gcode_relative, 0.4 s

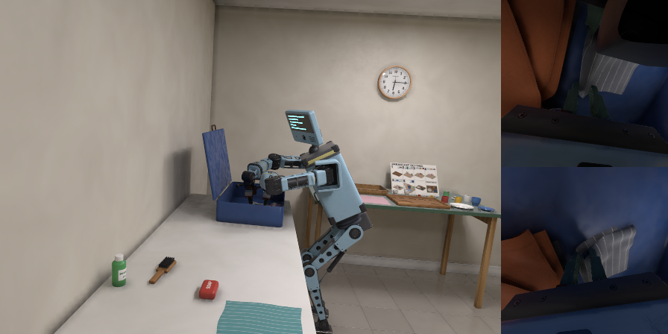R 522 29 33, -11 -30 -95, 0 -95 30, 20. L 425 32 33, 10 -30 -95, 1 -95 30, 20. Base. Camera 303 2384 662, 10 -98 -16, -99 -11 6

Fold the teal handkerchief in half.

T1 G91 G1 X-0.7 Y3.2 Z19.0 A2.5 B0.1 C0.0 S19.7
T2 G91 G1 X-0.2 Y3.3 Z19.1 A2.9 B0.0 C0.0 S20.1
